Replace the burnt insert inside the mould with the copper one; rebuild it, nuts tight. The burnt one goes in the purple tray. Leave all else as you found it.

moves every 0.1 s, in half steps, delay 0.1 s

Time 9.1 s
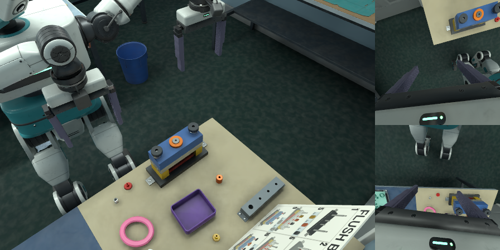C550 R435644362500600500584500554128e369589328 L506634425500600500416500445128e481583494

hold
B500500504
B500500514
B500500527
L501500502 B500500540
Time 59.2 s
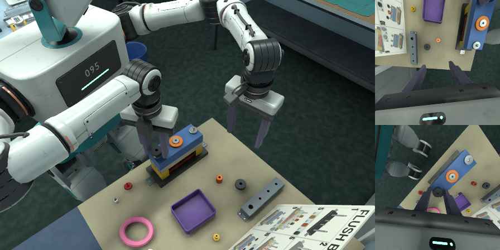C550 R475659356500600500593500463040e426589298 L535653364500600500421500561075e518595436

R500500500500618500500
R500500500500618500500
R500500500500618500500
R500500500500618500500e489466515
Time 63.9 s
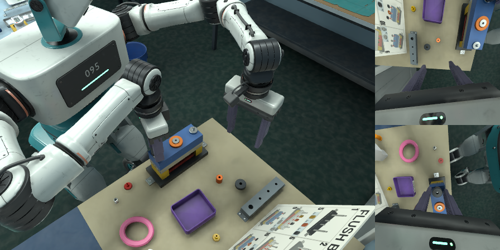C550 R475659356500600500459500591041e430602296 L535653364500600500421500561075e518595436

R500500500500616500500e492476500
R500500500500618500500
R500498500500618500500
R500500500500618500500
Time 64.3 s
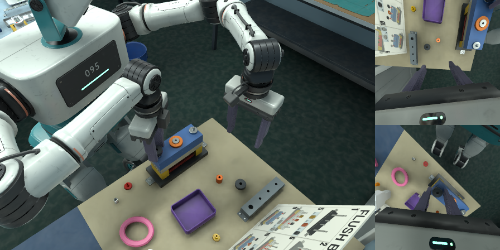C550 R475659356500600500538500593041e429598296 L535653364500600500421500561075e518595436

R500500500500618500500e493474504
R500500500500618500500
R500500500500618500500
R500500500501618498500
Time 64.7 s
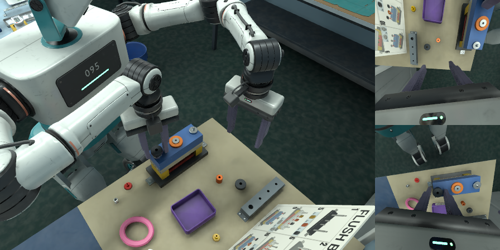C550 R475659356500600499596500529041e428593297 L535653364500600500421500561075e518595436

R500500500501618498500e490472505
R500500500501618498500
R500500500502618501500
R500500500502618501500e489470509
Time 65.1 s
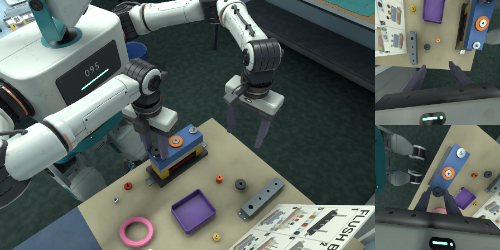C550 R475659356500600500582499443041e426587299 L535653364500600500421500561075e518595436

R500498500500618500500
R499498502498618499500
R500500500500618500500
R500500500500618500500e489466515
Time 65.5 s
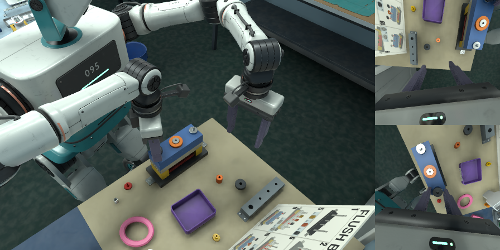C550 R475659356500600500507500400041e424581301 L535653364500600500421500561075e518595437

R500500500500618500500
R500500500500618500500
R500500500500616500500
R500500500500610500481e488464528
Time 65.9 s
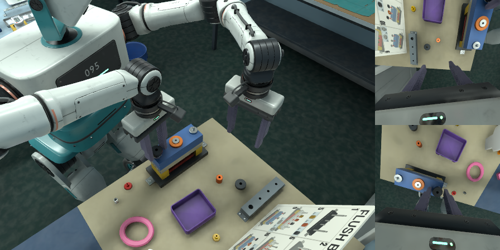C550 R475659356500600500427500432041e422574305 L535653364500600500421500561075e518595437

R500500500500572500500
R500498500500530500500
hold
hold
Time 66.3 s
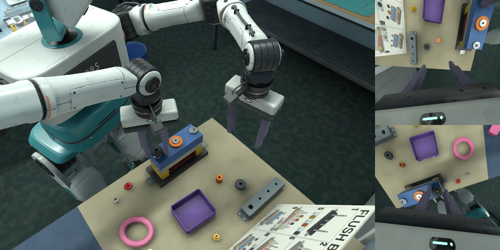C550 R475659356500600500402500481031e420569309 L535653364500600500421500561075e518595436

hold
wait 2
R498500499500450500500
R498500499498400499500
R498500499500382500500
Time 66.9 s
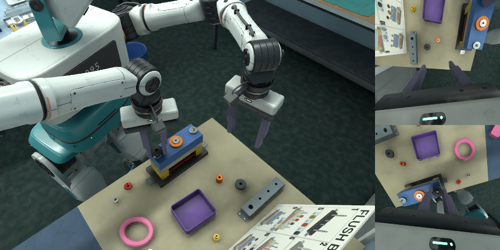C550 R475659356500600500406500467031e421570308 L535653364500600500421500561075e518595436

R500500500500382500500
R500500500500382500500
R500500500500380500500e511530485
R500500500500380500500
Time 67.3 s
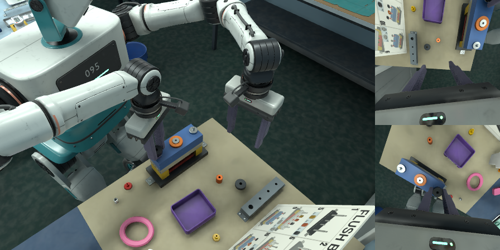C550 R475659356500600500467500406031e423578302 L535653364500600500421500561075e518595436

R500500500500382500500
R500500500500382500500
R500500500500382500500e509524492
R499500502500382500500
